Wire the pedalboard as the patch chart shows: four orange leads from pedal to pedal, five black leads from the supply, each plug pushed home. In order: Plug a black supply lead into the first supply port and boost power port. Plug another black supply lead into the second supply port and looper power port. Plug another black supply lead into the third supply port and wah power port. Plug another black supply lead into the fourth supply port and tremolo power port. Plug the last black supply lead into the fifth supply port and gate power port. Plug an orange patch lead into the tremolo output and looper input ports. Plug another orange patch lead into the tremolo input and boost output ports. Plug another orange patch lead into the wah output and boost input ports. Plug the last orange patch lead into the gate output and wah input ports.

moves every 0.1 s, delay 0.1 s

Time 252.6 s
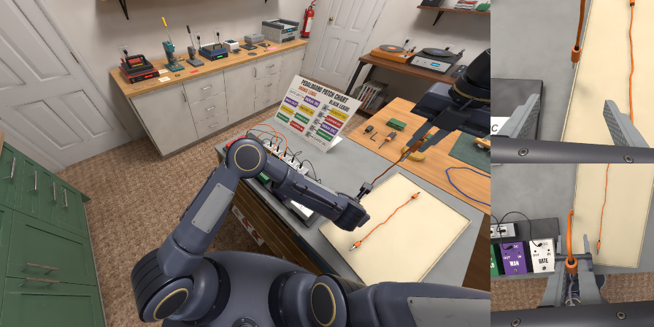C550 R602567320511599508564500423013e581534242 L601646320556571543561500421075e500574317

hold
hold
hold
hold
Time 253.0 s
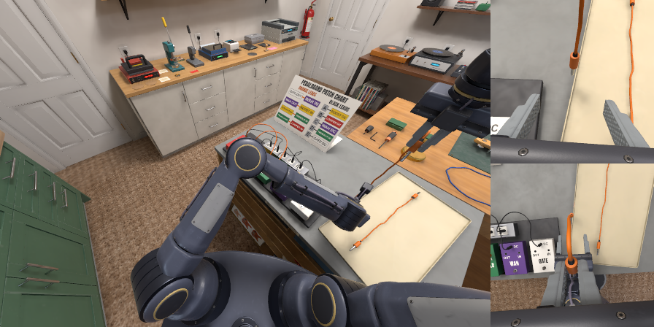C550 R602567320511599508564500423013e581534242 L601646320556571543561500421075e500574317

hold
hold
hold
hold
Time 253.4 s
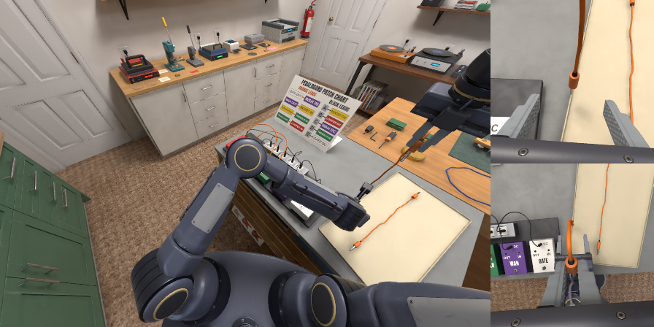C550 R602567320511599508564500423013e581534242 L601646320556571543561500421075e500574317

hold
hold
hold
hold
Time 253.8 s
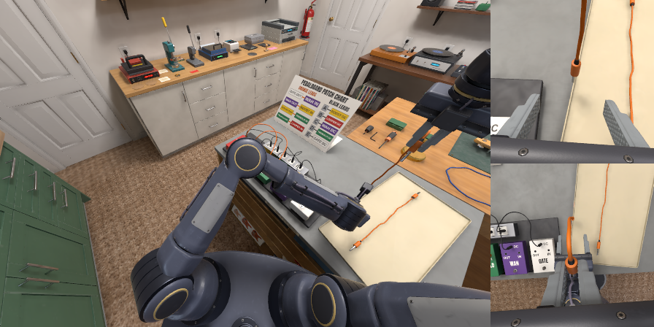C550 R602567320511599508564500423013e581534242 L601646320556571543561500421075e500574317

hold
hold
hold
hold
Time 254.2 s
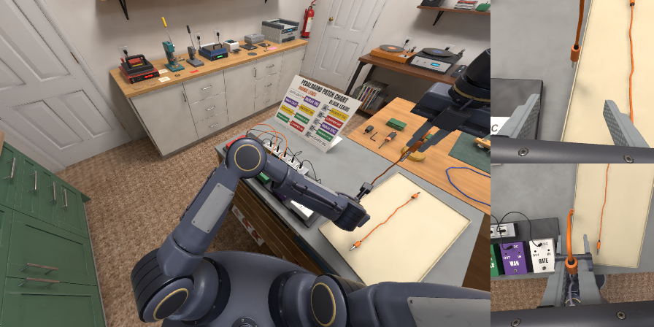C550 R602567320511599508564500423013e581534242 L601646320556571543561500421075e500574317

hold
hold
hold
hold
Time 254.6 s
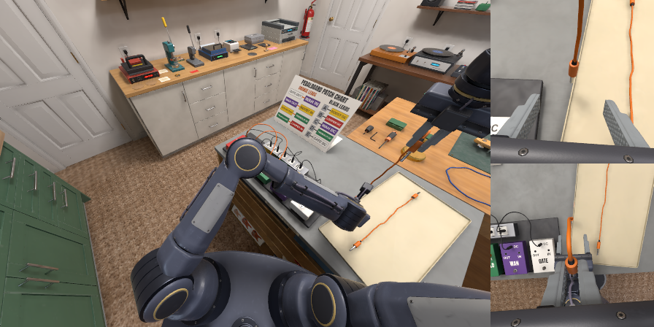C550 R602567320511599508564500423013e581534242 L601646320556571543561500421075e500574317

hold
hold
hold
hold
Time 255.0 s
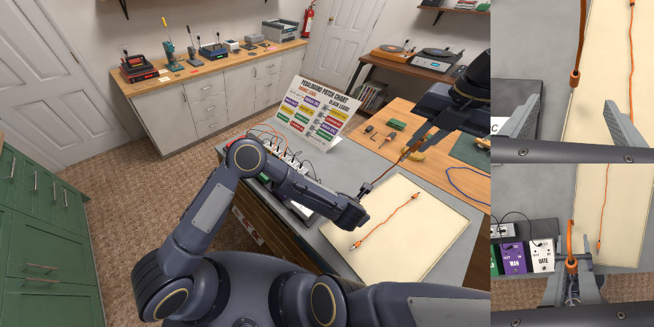C550 R602567320511599508564500423013e581534242 L601646320556571543561500421075e500574317

hold
hold
hold
hold
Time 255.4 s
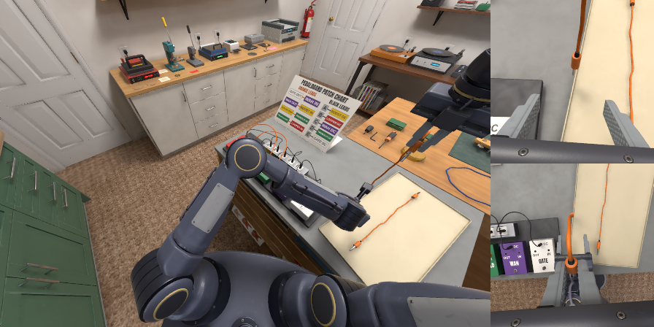C550 R602567320511599508564500423013e581534242 L601646320556571543561500421075e500574317

hold
hold
hold
hold
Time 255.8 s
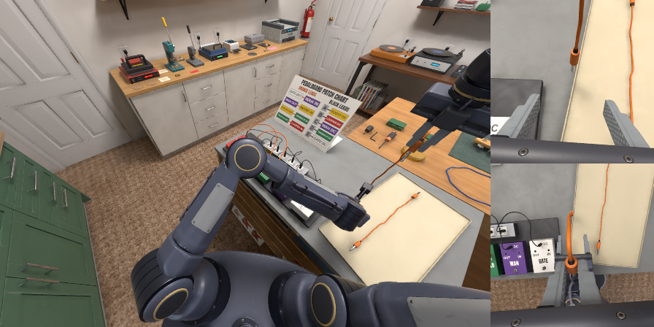C550 R602567320511599508564500423013e581534242 L601646320556571543561500421075e500574317

hold
hold
hold
hold
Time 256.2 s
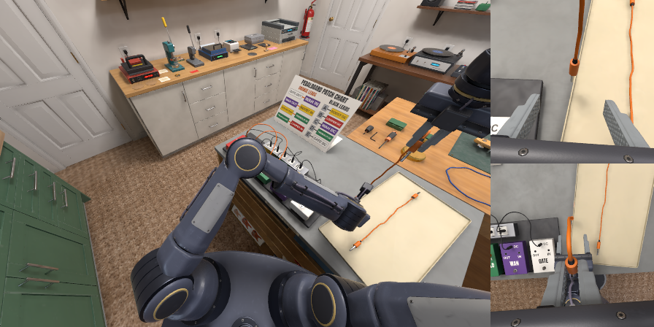C550 R602567320511599508564500423013e581534242 L601646320556571543561500421075e500574317

hold
L502502502500501500465
L506504505
L512507510500500500500
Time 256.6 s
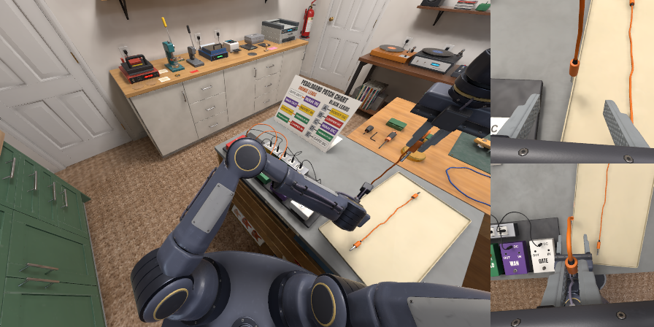C550 R602567320511599508564500423013e581534242 L602646321556571543560500420075e500575317

L517507513
L519506515
L519503514
L515500511
